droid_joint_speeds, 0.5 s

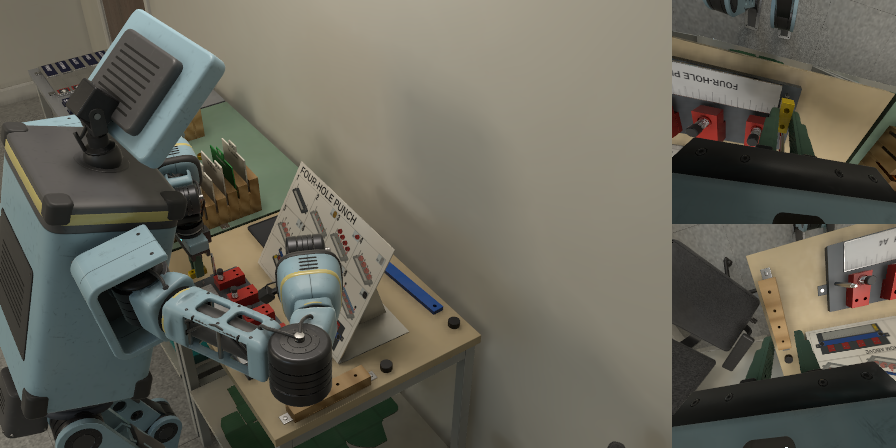R joints 117 72 -103 136 87 -84 65, 338 -296 183, 0 0 -100, 1 100 0, 30. L joints 102 40 -114 140 62 -78 105, 265 152 73, 1 1 -100, 1 100 1, 15. Torso joints 457. Base. Camera -165 -1278 1280, 40 69 -60, 85 -53 -4

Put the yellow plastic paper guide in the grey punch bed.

[0.00, 0.00, 0.00, 0.00, 0.00, 0.00, 0.00, 0.73, -0.07, 0.00, -0.04, -0.05, -0.10, 0.03, -0.01, 1.00, 0.000, 0.000, 0.000, 0.000]
